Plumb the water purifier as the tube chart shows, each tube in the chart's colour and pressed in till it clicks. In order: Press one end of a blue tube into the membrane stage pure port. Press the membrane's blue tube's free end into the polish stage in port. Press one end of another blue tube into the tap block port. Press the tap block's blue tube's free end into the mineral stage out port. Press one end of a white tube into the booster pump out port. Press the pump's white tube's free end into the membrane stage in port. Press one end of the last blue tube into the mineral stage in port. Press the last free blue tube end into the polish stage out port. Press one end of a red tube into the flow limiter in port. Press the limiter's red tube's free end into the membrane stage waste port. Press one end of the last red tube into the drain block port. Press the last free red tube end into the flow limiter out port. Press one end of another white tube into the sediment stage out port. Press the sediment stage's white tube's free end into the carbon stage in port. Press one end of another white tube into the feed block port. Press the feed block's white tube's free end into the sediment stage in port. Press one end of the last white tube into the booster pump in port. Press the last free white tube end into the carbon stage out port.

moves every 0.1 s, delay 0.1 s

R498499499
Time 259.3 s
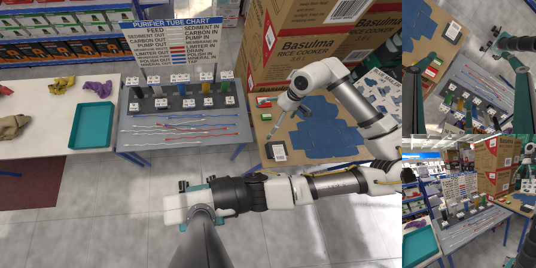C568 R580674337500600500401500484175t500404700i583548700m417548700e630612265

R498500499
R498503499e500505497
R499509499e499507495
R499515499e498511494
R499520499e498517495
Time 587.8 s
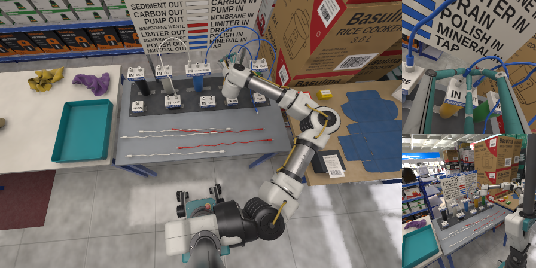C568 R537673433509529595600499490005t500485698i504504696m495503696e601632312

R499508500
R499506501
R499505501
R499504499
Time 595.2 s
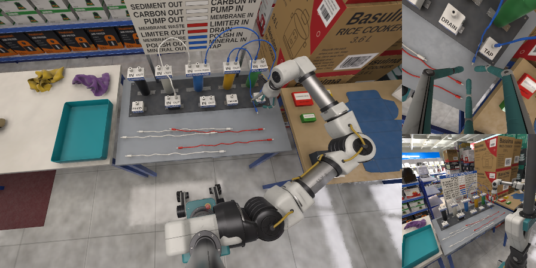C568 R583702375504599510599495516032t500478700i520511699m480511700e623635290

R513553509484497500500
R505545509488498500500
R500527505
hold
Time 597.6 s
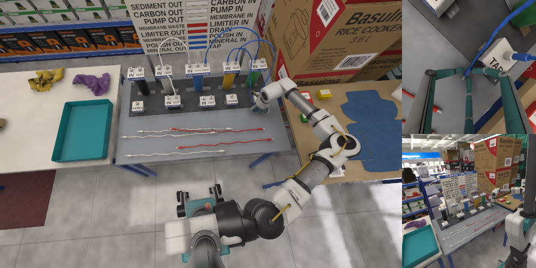C568 R587736386510597523593483533022t500482700i512509699m484509700e622645293

hold
Rt500505500i498497501m504497500
R499500499t500501500i500499500m501499500
Rt500508497i492494496m509494496
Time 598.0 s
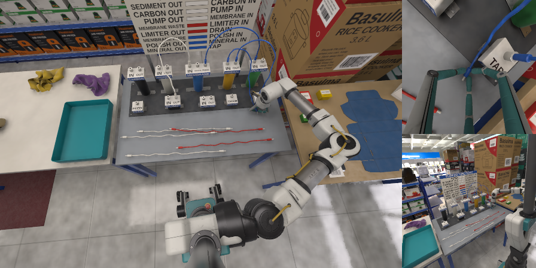C568 R587736386510597523593483533015t500485700i511507700m488507700e622645293

Rt500514495i485490493m516490493
Rt500514495m516490493
Rt500514495i488490495m512491495
Rm510491495
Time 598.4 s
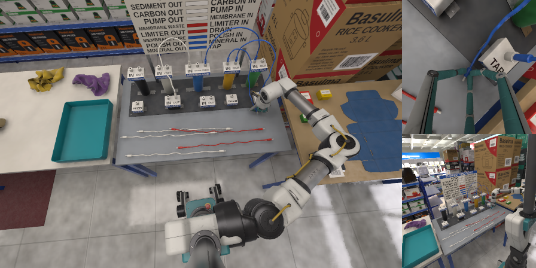C568 R587736386510597522593483533006t500487699i505506697m495506697e622645293

Ri490490495
Rm510490495
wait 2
R503498489500499500500
R505498480498497500500
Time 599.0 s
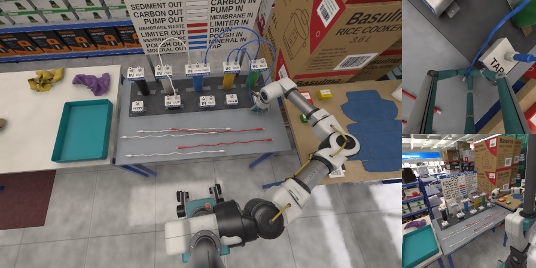C568 R587736386510597522593483533006t500487699i504506698m495506697e622645293

R504499477495494500500
R500499481491490500500
R496500486488488500500e495499507
R495500488487486501500e492498511
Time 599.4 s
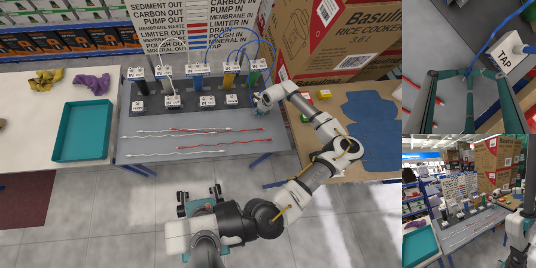C568 R588737380508598518591485539006t500487699i504506698m495506697e624645290

R494500488487486502500
R495500488487486502500t500515495i488489493m512489494
R495501488487486501500t500517494i485487492m515488493
R494501488487486499500t500518493i483486491m517486491
